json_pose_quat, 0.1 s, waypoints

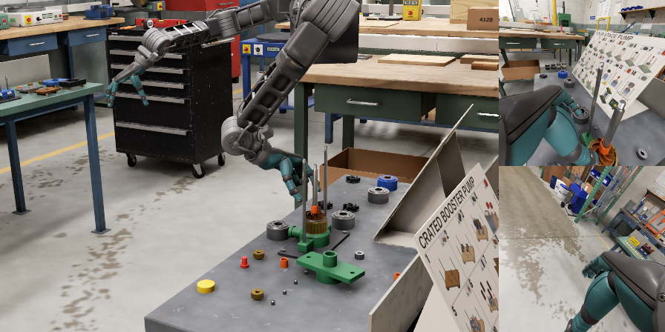R 612 -173 208, 0 0 -100, 100 0 0, 96, tips 15 -12 123, 21 106 124, 4 106 125, -13 107 122. L 96 515 120, -48 37 -80, 61 79 0, 47, tips 15 -4 125, 15 -89 126, 7 -43 72, -10 -40 65. Base. Camera 277 2028 663, -3 -95 -30, -100 4 -2
{"right": {"position": [0.612, -0.173, 0.208], "rotation": [0.000, -0.707, -0.707, 0.000], "gripper": 0.096, "thumb": [0.015, -0.012, 0.123], "index": [0.021, 0.106, 0.124], "middle": [0.004, 0.106, 0.125], "ring": [-0.013, 0.107, 0.122]}, "left": {"position": [0.096, 0.515, 0.120], "rotation": [0.301, -0.306, -0.897, -0.103], "gripper": 0.047, "thumb": [0.015, -0.004, 0.125], "index": [0.015, -0.089, 0.126], "middle": [0.007, -0.043, 0.072], "ring": [-0.010, -0.040, 0.065]}, "base": [0.000, 0.000, 0.000]}

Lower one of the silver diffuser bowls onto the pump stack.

{"right": {"position": [0.612, -0.174, 0.208]}, "left": {"position": [0.086, 0.470, 0.104], "rotation": [0.302, -0.303, -0.899, -0.098], "thumb": [0.015, -0.004, 0.124], "middle": [0.007, -0.043, 0.074], "ring": [-0.010, -0.040, 0.066]}}
